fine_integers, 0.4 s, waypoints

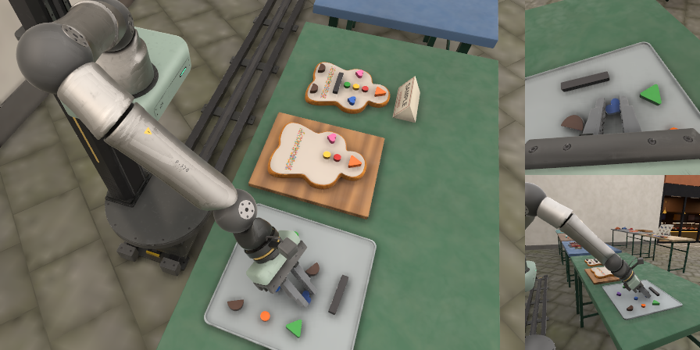R 629 -395 21, 69 -23 -68, -32 -95 0, 20. Camera 624 -662 783, -17 55 -82, 95 31 1
62856,-39491,2118,27315,-4428,11847,2013

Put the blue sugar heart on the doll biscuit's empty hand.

62836,-39149,4356,27312,-4441,11847,1513
